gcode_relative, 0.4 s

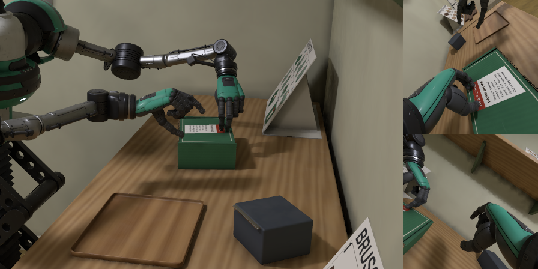R 560 -56 166, 74 19 -64, 62 18 77, 41, tips 14 8 125, 15 85 126, 7 44 74, -10 40 66, -21 39 60. L 616 179 93, 0 -3 -100, -27 96 -3, 37, tips 16 -21 124, 24 -72 126, 6 -72 125, -10 -40 66, -21 -39 60. Base. Camera 767 -1230 533, -14 94 -32, 99 16 2

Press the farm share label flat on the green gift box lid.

T1 G91 G1 X0.0 Y0.0 Z0.0 A0.0 B0.0 C0.0 S41.3
T2 G91 G1 X-1.0 Y2.6 Z15.3 A0.1 B-0.1 C0.4 S40.4
T2 M100 (thumb) -0.5 3.2 0.7
T2 M100 (index) -0.1 -3.0 0.4
T2 M100 (middle) 0.1 -2.9 1.1
